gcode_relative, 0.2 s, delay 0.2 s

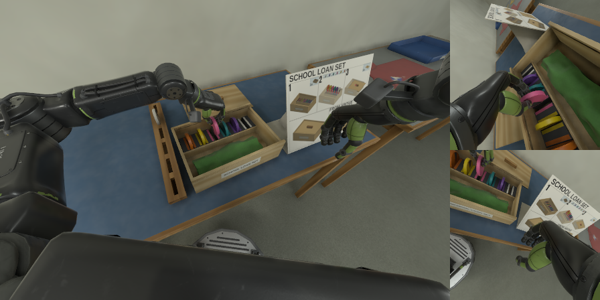R 344 -231 227, -21 -6 -98, 95 20 -22, 34, tips 15 23 124, 21 71 125, 4 71 125, -13 72 122, -28 74 109. L 505 95 130, 18 8 -98, -54 84 -3, 7, tips 16 -37 124, 24 -59 125, 7 -58 125, -10 -43 56, -22 -42 51. Base. Camera 95 7 519, 59 6 -81, 11 -99 0

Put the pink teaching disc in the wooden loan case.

T1 G91 G1 X0.0 Y0.0 Z0.0 A0.0 B0.0 C0.0 S33.7
T2 G91 G1 X3.1 Y2.8 Z-11.8 A1.3 B0.2 C-1.0 S0.0
